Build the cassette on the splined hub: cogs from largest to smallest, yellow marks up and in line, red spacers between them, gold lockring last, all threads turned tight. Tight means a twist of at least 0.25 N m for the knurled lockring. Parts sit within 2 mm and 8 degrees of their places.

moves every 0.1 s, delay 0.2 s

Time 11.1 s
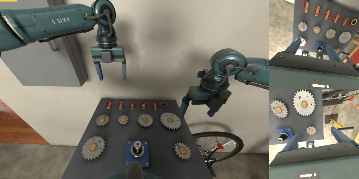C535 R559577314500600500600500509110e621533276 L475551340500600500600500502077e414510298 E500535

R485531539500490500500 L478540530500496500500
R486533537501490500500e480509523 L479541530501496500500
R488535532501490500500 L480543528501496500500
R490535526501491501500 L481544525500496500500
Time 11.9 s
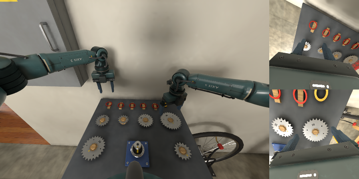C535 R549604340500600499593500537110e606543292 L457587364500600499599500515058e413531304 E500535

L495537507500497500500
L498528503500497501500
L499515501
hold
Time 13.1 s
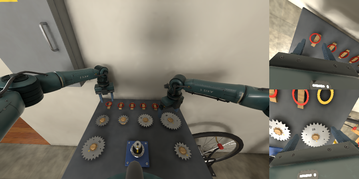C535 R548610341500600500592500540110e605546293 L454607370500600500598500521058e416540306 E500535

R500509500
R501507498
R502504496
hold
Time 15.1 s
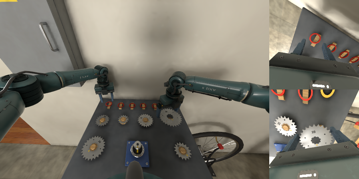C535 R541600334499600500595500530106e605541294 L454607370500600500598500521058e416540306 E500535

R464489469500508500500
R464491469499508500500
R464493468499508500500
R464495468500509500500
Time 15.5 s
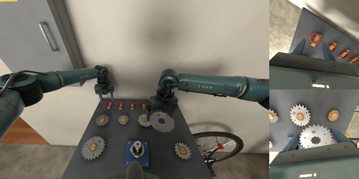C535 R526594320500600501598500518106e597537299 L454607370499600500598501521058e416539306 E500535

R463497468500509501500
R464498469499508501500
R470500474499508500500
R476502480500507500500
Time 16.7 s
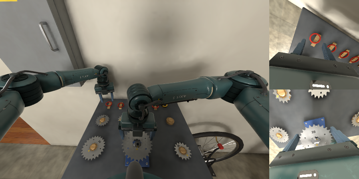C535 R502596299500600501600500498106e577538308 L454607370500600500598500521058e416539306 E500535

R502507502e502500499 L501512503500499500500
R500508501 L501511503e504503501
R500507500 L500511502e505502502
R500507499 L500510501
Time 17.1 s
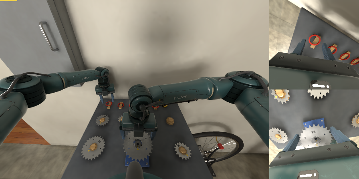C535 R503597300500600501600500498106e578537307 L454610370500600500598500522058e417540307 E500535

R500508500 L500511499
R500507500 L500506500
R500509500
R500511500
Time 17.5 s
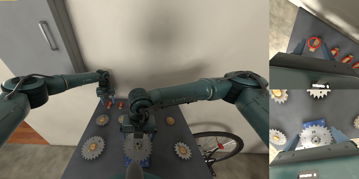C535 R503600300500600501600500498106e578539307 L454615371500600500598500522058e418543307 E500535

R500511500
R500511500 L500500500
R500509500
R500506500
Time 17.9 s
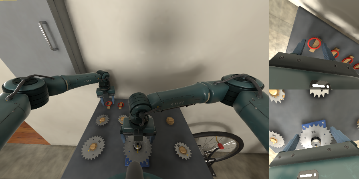C535 R503605300500600501600501498106e578542308 L454615371500600500598500522058e419543307 E500535

R500503500
hold
hold
R500500500500501500510 L500500500500500500472
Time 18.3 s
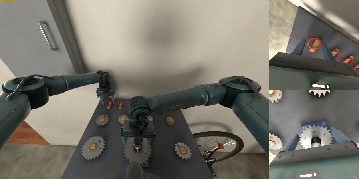C535 R503608300499600501600501498106e578543308 L454615371500600500598500522058e419543307 E500535

hold
hold
hold
hold
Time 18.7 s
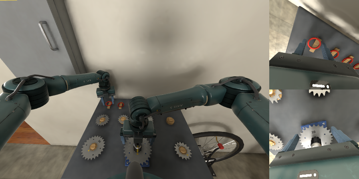C535 R503608300499600501600501497110e578543308 L454615371500600500598500522044e419543307 E500535

hold
R500498500 L500498500
R500489500 L500489500
R501479500 L501478499
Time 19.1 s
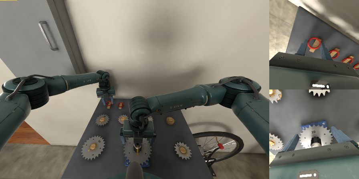C535 R503608300499600501600501497110e578543308 L454615371500600500598500522043e418543307 E500535

R505470500 L506470491
R511467501 L513467481
R526475503 L519469471
R541486506 L524474464
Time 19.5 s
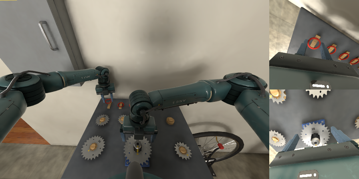C535 R505598300500600501600500497110e581537306 L456605368500600500598500522043e415536306 E500535

R549493507 L527480459499500499500
R550495507499500500500 L528484457
R550496507 L528488457
R550497507 L529490457
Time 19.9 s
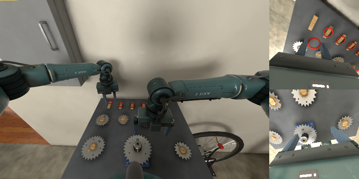C535 R522592302499600501600501497110e600536297 L466595352500600500598500522043e410529303 E500535

R550499507e539500463 L530492456e506488501
R550500506 L530492456
R547501506 L529494455
R543502506 L529496455
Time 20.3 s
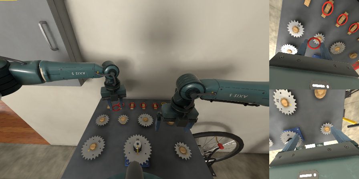C535 R543591305499600500600501497110e618537281 L479591333500600500598500522043e412525303 E500535

R536501505 L529497456
R527501504 L529498456
R514501502 L529498456e525491506
R504501501 L528499458e528490505
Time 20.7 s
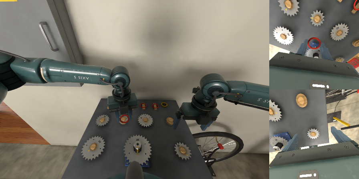C535 R561592308499600500600501497110e626539268 L491589314500600501598500522043e419522305 E500535

L524501464
R500500500 L518502471
L510506484
L504510494
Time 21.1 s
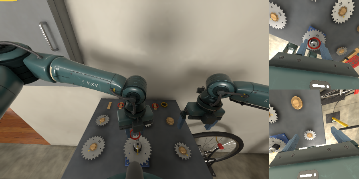C535 R563592308500600500600500497110e626539267 L502589297499600501598500522043e430519307 E500535

L500511500
L499509501
hold
hold
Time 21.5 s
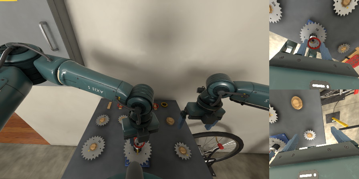C535 R563592308500600500600500497110e626539267 L504593295500600500598500522043e432521307 E500535

hold
R493498508500501500460 L499502500
R486495516500502500460 L498504499
R479495524500503500460e483493528 L498507500
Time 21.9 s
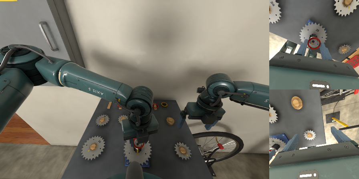C535 R563592308500600500600500497109e626539269 L504594295500600500598500522043e432521308 E500535

R475497530500504500461 L499509500
R471499534501504500500 L499509500
R469502536501504500500 L500508500
R469504537500504500500 L500507499
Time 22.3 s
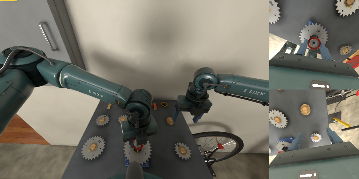C535 R553590319500600500600500492073e616537283 L503597295500600500598500522043e432523308 E500535

R469505537500504500500 L500507499
R469506537501504500500 L500508500
R469508537501504500500 L500510500
R470511536501504500500 L500511500
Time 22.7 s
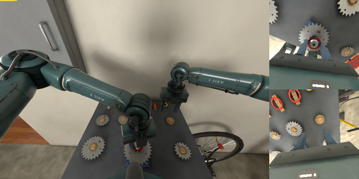C535 R539592335500600500599500486057e601537296 L503600294500600500598500522043e432525308 E500535

R470512536501504500500 L500510500
R470515536501504500500 L500509500
R471518535501504500500 L500507500
R475521531501503500500
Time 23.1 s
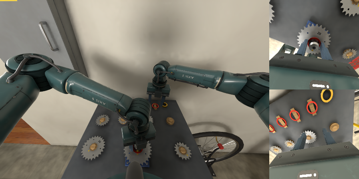C535 R526596351500600500598500480057e583540306 L503605294500600500598500522043e433527309 E500535

R479523527501503500500
R485523520501504500500
R490520512501504500500
R496512506
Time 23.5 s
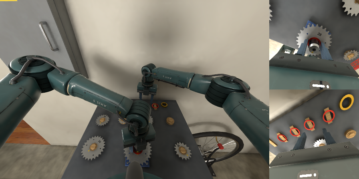C535 R515605364500600500597500474057e566546310 L503606294500600500598500522043e433528309 E500535

hold
hold
hold
R500500501 L500500500499500500540
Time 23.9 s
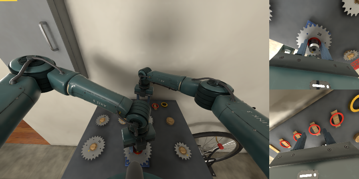C535 R513610366500600500596500472057e564547310 L503606295500600500598500522043e433528309 E500535

L500499500499500500540
L500499500500500500540
L500498500501501500540
L500490500500504500540
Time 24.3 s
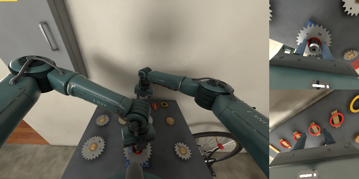C535 R513610366500600501596500472057e564547310 L503606294500600500598500522059e433528309 E500535

L499481500500508500538
L491475501500512500500e487484495
L482474502500514499500
L467483503500514500500
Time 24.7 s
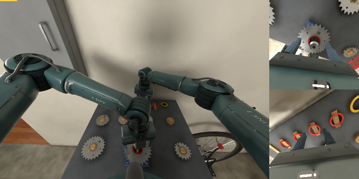C535 R513610366500600501596500472057e564547310 L502600294500600500599500514095e430524308 E500535

L455495503500514500500
L451502504500514500500
L451506504500514500500
L451509503500514501500e451506474
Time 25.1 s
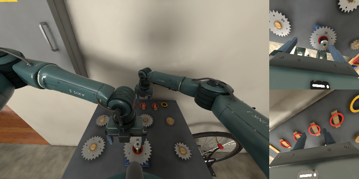C535 R513610366500600501596500472057e564547310 L487595296501600500600499492110e411523302 E500535

L452512503500515501500
L456515504500515500500
L461518503500514500500
L470519502500513501500
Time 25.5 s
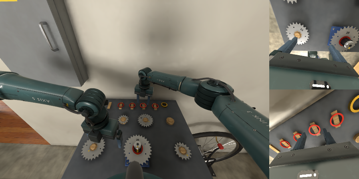C535 R513610366500600501596500472057e564547310 L466599298500600500596500471110e391528290 E500535

L481518501500512501500
L491511501500507500500
hold
hold
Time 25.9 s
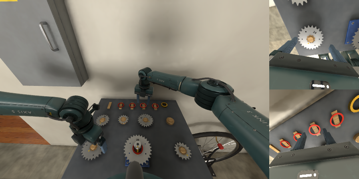C535 R513610366500600501596500472057e564547310 L455607298500600500589500454110e383533283 E500535

hold
hold
L498503501
L497507502
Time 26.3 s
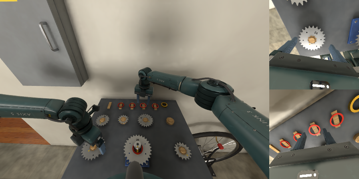C535 R513610366500600501596500472057e564547310 L454607299500600500589499453110e383532283 E500535

L496509502
L496509501
L498510501
L500511500
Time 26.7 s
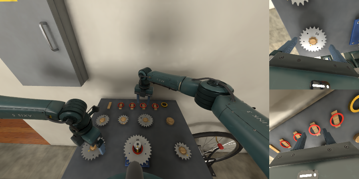C535 R513610366500600501596500472057e564547310 L453610299500600500589499454110e383534282 E500535

L500509500e503501503
L500506500
hold
hold
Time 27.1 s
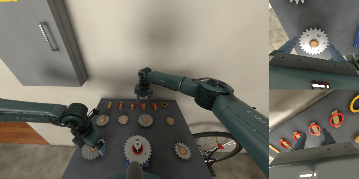C535 R513610366500600501596500472057e564547310 L453614299500600500589500454110e383535283 E500535

L500500500
hold
L500500500500500500472
hold
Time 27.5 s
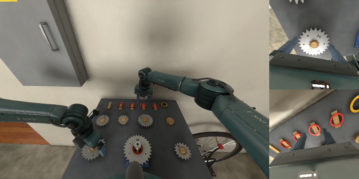C535 R513610366500600501596500472057e564547310 L453614299500600500589500454110e383535283 E500535

hold
hold
L500498500
L500490500500496500500
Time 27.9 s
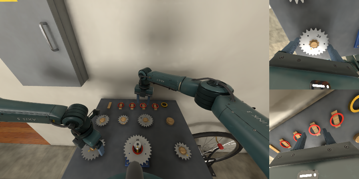C535 R513610366500600501596500472057e564547310 L453614299500600500589500454096e383535283 E500535

L501480500500492500500
L508472499500488501500
L518468499500486501500
L530471498500486500500
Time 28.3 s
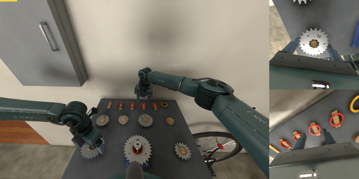C535 R513610366500600501596500472057e564547310 L453608299500600500592500461096e383532283 E500535

L538477497500486500500e532482527
L543482496500486500500e540483530
L546486496500486500500e543487529
L546491496500486499500e545489525
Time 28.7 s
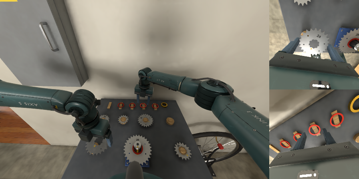C535 R513610366500600501596500472057e564547310 L467597298499600500598501481096e397525294 E500535

L546494496500486499500
L547495496500486499500
L546498496500486500500
L539500496499487500500
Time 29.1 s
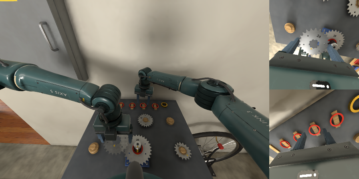C535 R513610366500600501596500472057e564547310 L487593296500600500600500502096e417521304 E500535

L530502497500488499500
L517507499500493499500e519499503
L505510500e507503502
L500507500e501503501
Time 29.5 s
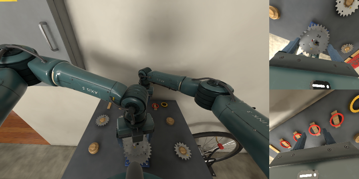C535 R513610366500600501596500472057e564547310 L503593294500600500598500521096e431521307 E500535

L499503500
hold
hold
R501505499 L499502500
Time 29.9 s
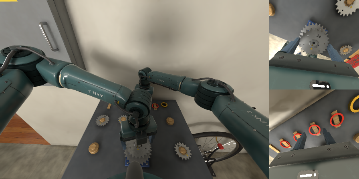C535 R513610366500600501596500472057e564547310 L503596295500600500598500521096e432522308 E500535

R501510499 L499505500
R501512499 L500506500500499500500
R500512500 L500506500
R500509500 L500507500
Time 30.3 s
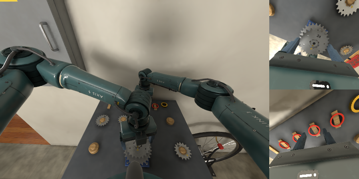C535 R514613366500600501596500472057e564549310 L503598295500600500598500521096e432523308 E500535

R500506500 L500507500
L500507500
L500508500
L500509500
